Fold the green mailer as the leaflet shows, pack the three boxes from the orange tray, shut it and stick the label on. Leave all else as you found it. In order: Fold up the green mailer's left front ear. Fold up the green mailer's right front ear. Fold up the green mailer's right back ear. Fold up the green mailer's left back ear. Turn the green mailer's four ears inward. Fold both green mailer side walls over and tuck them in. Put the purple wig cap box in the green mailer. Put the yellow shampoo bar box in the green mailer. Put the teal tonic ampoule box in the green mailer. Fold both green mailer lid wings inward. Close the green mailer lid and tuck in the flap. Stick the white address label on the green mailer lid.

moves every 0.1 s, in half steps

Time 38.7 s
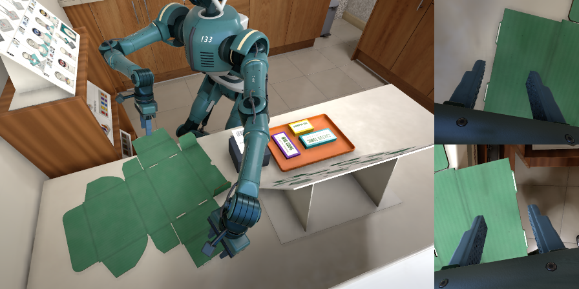C550 R421669409485594470444517581050e381625482 L496671300470595492444490582050e523618379

R503512498500502500500 L502512499
R507526495 L500526500
R507534495 L500532500e484520502
R507530495 L500528500e487518502
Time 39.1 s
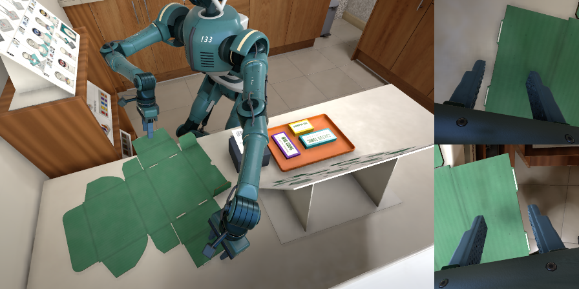C550 R422673408485594470445517582050e382627482 L496675300470595492444490582050e521620379

R504518499 L500518500e497510502
L500512500500502500500e504504499
hold
hold
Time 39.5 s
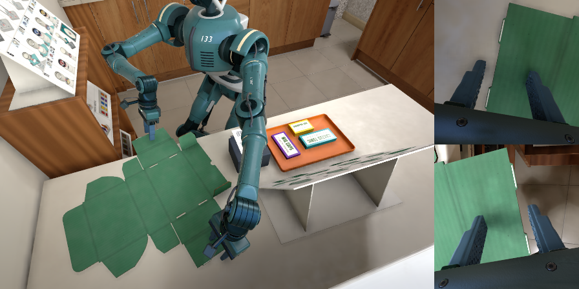C550 R423675408485594470445517582050e382628481 L496676300471595491444491582049e521621379

hold
hold
R499502496
hold
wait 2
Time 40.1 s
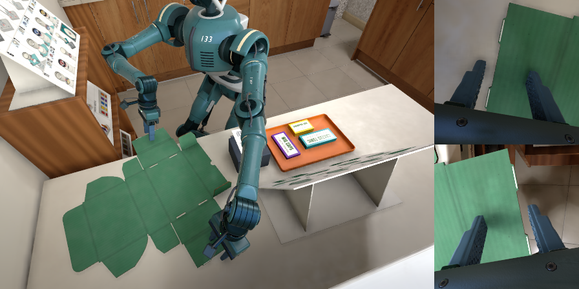C550 R422675408485594470445518582050e382628481 L496676300471595491444491582049e520621379

R503500493 L495508503e530494498
R506500488 L493506510e554486496
R510500486e505498494 L490506514e550484499
R507500490e509506491 L488504518
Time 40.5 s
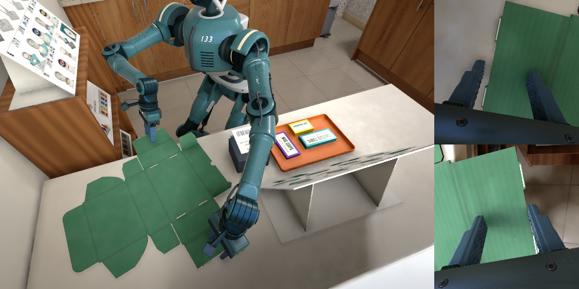C550 R424675406485594470445517582050e383628480 L495676301471595491444491583051e529618378

R504494492503500500500e511498487 L489500515
R502488496505500504500e513488484 L493494507
R502484496506500505500 L495488506
R505480497506500505500 L493482507
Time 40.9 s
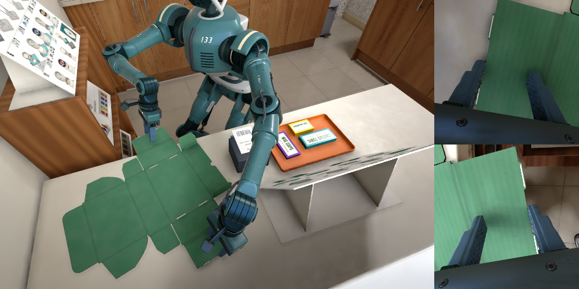C550 R424673405482595474445512583051e386627477 L495674302471595491444491583051e532617379

R509466489504500502500 L489468513
R513452481 L485452520
R521446471 L478448531
R526454464496498498500 L471454538
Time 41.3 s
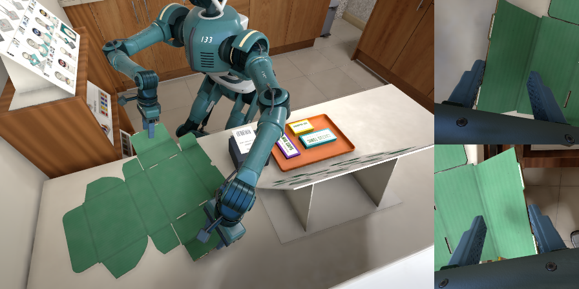C550 R426663402481595476445510583051e389621473 L493664305471595490444492582052e537612379

R532462458495498496500 L466464546507502503500
R532470455494500495500 L466472549508500504500
R532476452491500494500 L470478548509500506500
R531486454489500495500 L469486546510500507500
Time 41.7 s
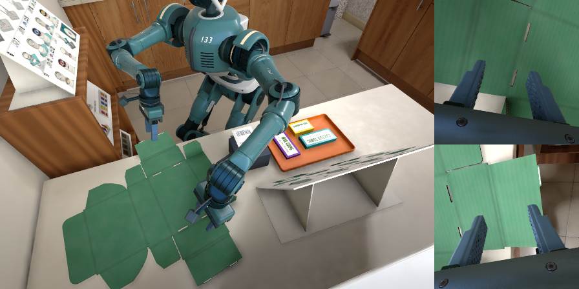C550 R433657392484595472445515582050e397618467 L485659315468595495445485582050e543608381

R518494470 L479492529
hold
hold
hold
L500502500
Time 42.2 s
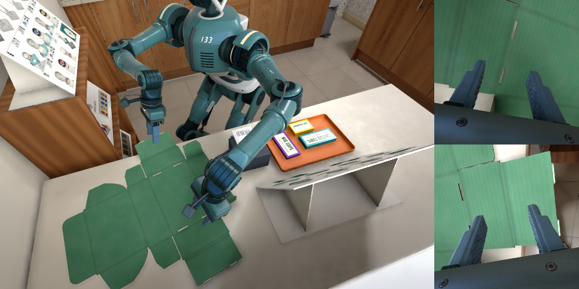C550 R435657389485594470445517582050e399617466 L484658318467594497445483582050e544608381

hold
L501500502
R500500503 L500498503
hold
hold
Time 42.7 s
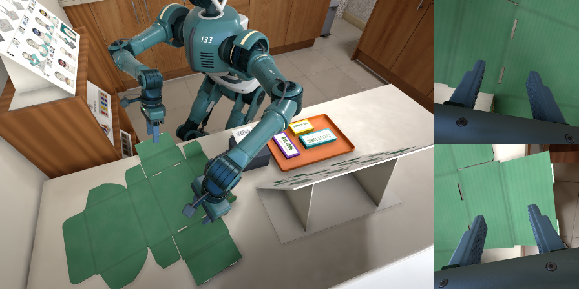C550 R435657390485594470445517582050e399617466 L484658318467594497445483582050e545608381

hold
R490510517509500489500 L482514523502504482500e476484497
R480520534520500476500 L461528545502508464500
R473526541525500473500 L449534553502508457500
